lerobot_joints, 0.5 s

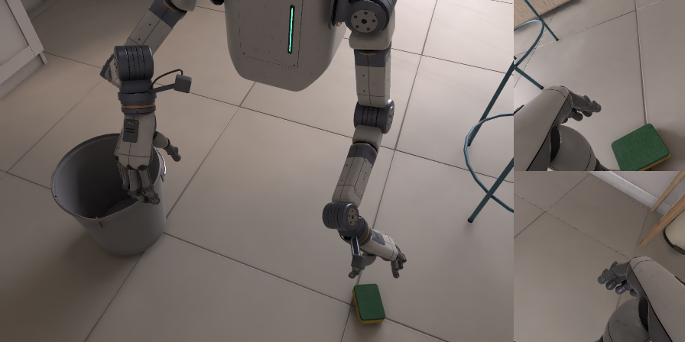R joints 34 32 -29 125 41 -100 51, 415 -92 454, -13 23 -96, 99 4 -13, 85, tips 15 -3 124, 21 97 125, 4 97 125, -12 98 122, -28 98 106. L joints -7 13 -2 85 -23 -88 125, 292 358 149, 15 7 -99, 44 -90 1, 92, tips 15 7 124, 21 -99 126, 4 -101 126, -13 -102 122, -28 -101 104. Torso joints 80. Camera 796 273 1079, -58 -25 -78, -39 92 -1
{"right_j1.pos": 34.0, "right_j2.pos": 31.8, "right_j3.pos": -28.9, "right_j4.pos": 124.9, "right_j5.pos": 40.6, "right_j6.pos": -100.5, "right_j7.pos": 51.1, "right_grip.pos": 89, "right_thumb_x.pos": 15.0, "right_thumb_y.pos": -3.4, "right_thumb_z.pos": 124.0, "right_index_x.pos": 21.0, "right_index_y.pos": 96.9, "right_index_z.pos": 125.1, "right_middle_x.pos": 4.1, "right_middle_y.pos": 96.6, "right_middle_z.pos": 125.3, "right_ring_x.pos": -12.4, "right_ring_y.pos": 97.5, "right_ring_z.pos": 121.7, "right_little_x.pos": -28.2, "right_little_y.pos": 97.6, "right_little_z.pos": 105.8, "left_j1.pos": -7.3, "left_j2.pos": 12.9, "left_j3.pos": -2.1, "left_j4.pos": 84.8, "left_j5.pos": -23.4, "left_j6.pos": -88.5, "left_j7.pos": 124.7, "left_grip.pos": 96, "left_thumb_x.pos": 15.0, "left_thumb_y.pos": 7.3, "left_thumb_z.pos": 124.5, "left_index_x.pos": 21.0, "left_index_y.pos": -98.7, "left_index_z.pos": 126.4, "left_middle_x.pos": 4.1, "left_middle_y.pos": -101.2, "left_middle_z.pos": 125.5, "left_ring_x.pos": -12.5, "left_ring_y.pos": -101.9, "left_ring_z.pos": 121.6, "left_little_x.pos": -28.2, "left_little_y.pos": -101.3, "left_little_z.pos": 104.0, "t1.pos": 80.2}

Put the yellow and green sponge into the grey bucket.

{"right_j1.pos": 35.2, "right_j2.pos": 31.5, "right_j3.pos": -28.6, "right_j4.pos": 125.1, "right_j5.pos": 41.4, "right_j6.pos": -101.8, "right_j7.pos": 51.3, "right_grip.pos": 89, "right_thumb_x.pos": 15.1, "right_thumb_y.pos": -3.4, "right_thumb_z.pos": 124.0, "right_index_x.pos": 21.0, "right_index_y.pos": 96.2, "right_index_z.pos": 125.2, "right_middle_x.pos": 4.0, "right_middle_y.pos": 96.8, "right_middle_z.pos": 125.3, "right_ring_x.pos": -12.5, "right_ring_y.pos": 97.3, "right_ring_z.pos": 121.7, "right_little_x.pos": -28.2, "right_little_y.pos": 97.6, "right_little_z.pos": 105.9, "left_j1.pos": -7.7, "left_j2.pos": 13.1, "left_j3.pos": -1.9, "left_j4.pos": 86.7, "left_j5.pos": -23.2, "left_j6.pos": -89.8, "left_j7.pos": 124.0, "left_grip.pos": 96, "left_thumb_x.pos": 15.2, "left_thumb_y.pos": 7.4, "left_thumb_z.pos": 124.6, "left_index_x.pos": 21.1, "left_index_y.pos": -101.4, "left_index_z.pos": 125.3, "left_middle_x.pos": 4.0, "left_middle_y.pos": -101.0, "left_middle_z.pos": 125.5, "left_ring_x.pos": -12.6, "left_ring_y.pos": -101.9, "left_ring_z.pos": 121.5, "left_little_x.pos": -28.1, "left_little_y.pos": -101.4, "left_little_z.pos": 104.2, "t1.pos": 28.6}
